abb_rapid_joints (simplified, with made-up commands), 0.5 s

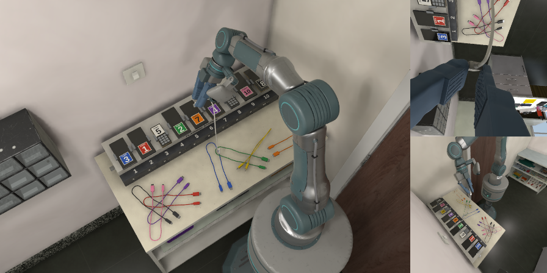R joints 6 13 102 32 73 -97, 511 76 1323, -2 52 -86, -98 16 12, 14. Torso joints 346. Base. Camera -120 429 2403, 42 -24 -88, -55 -84 -3
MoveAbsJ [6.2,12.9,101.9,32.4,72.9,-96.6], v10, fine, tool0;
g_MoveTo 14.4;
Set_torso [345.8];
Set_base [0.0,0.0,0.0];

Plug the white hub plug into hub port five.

MoveAbsJ [1.1,15.2,108.1,42.4,67.4,-103.6], v200, fine, tool0;
g_MoveTo 0.0;
Set_base [0.0,-0.2,0.0];
